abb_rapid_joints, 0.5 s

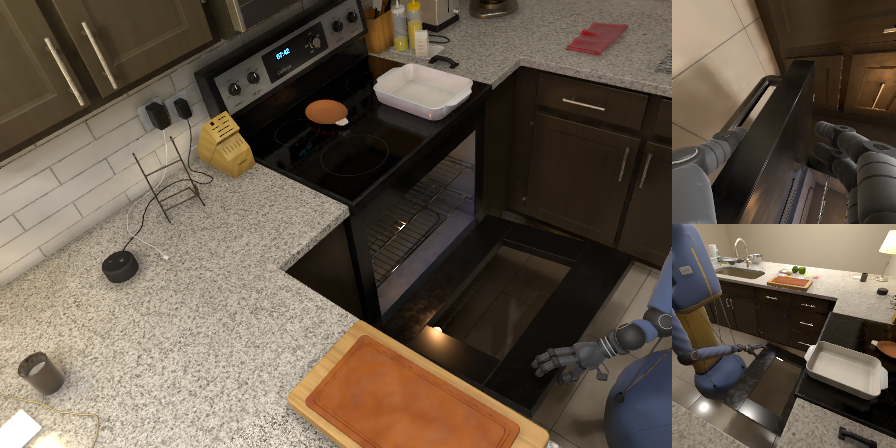R joints 20 12 -107 74 39 -19 38, 418 269 72, 59 64 -49, 33 36 87, 86, tips 0 -59 176, 15 49 178, -15 49 178. Torso joints 717. Camera 112 1193 1611, 58 -46 -67, -73 -67 -16
MoveAbsJ [19.5,12.1,-106.8,73.7,38.8,-18.5,38.2], vmax, fine, tool0;
g_MoveTo 85.8;
Set_thumb [0.0,-59.1,176.3];
Set_index [15.2,49.2,177.7];
Set_middle [-15.2,49.1,178.1];
Set_torso [716.7];

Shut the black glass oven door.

MoveAbsJ [22.4,15.7,-103.9,91.5,43.0,-32.3,30.3], vmax, fine, tool0;
g_MoveTo 89.4;
Set_thumb [0.0,-53.9,177.2];
Set_index [15.2,58.3,177.9];
Set_middle [-15.2,58.5,178.1];
Set_torso [717.8];
